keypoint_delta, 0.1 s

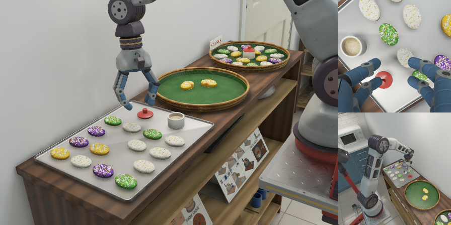R -100 463 960, 6 99 -16, -93 0 -36, 44, tips 18 -30 147, 18 30 147, -18 31 147, -18 -31 146. Camera 544, -1 46 89, 100 3 0

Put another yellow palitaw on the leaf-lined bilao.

R471501453500500513511499492t500500500i500500500m500500500r500500500
